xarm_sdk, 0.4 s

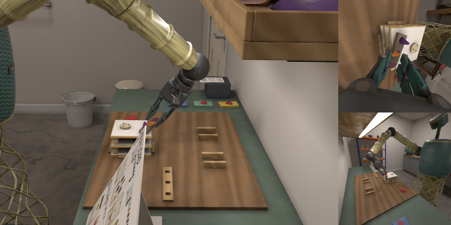R 716 -162 129, -53 21 -82, -77 29 57, 24. Base. Camera 703 -1417 660, 4 92 -38, 100 -4 2
arm.set_servo_cartesian([716.2, -161.8, 128.7, 145.4, 0.5, -110.9])
arm.set_gripper_position(185)
base.move(0.0, 0.0, 0.0)

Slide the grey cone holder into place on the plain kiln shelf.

arm.set_servo_cartesian([715.2, -160.9, 129.9, 147.7, 0.4, -110.9])
base.move(0.1, 0.0, 0.0)
